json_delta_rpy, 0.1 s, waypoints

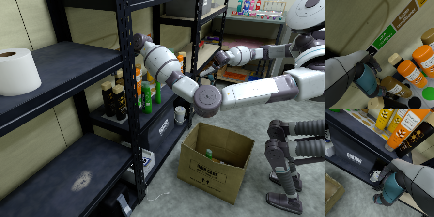R 716 -224 577, -15 0 -99, 99 -1 -15, 51, tips 21 22 153, 30 94 155, 6 94 154. L 1077 341 835, 18 20 -96, -98 7 -17, 55, tips 21 -20 153, 30 -96 155, 6 -96 154. Base. Camera 350 1212 1339, 38 -74 -55, -89 -46 0

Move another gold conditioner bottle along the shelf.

{"right": {"position": {"x": 0.3, "y": -0.3, "z": 0.0}, "thumb": {"thumb_x": 0.1, "thumb_y": -0.4, "thumb_z": 0.0}}, "left": {"position": {"x": 0.0, "y": 0.0, "z": -10.8}, "rotation": {"roll": 0.0, "pitch": 0.1, "yaw": 0.3}, "grip": 0.47, "thumb": {"thumb_x": 0.2, "thumb_y": 0.4, "thumb_z": 0.0}, "index": {"index_x": -0.1, "index_y": 0.2, "index_z": 0.0}, "middle": {"middle_x": 0.1, "middle_y": 0.3, "middle_z": -0.1}}, "base": {"forward": 0.1, "left": 0.1, "turn_left": 0.0}}
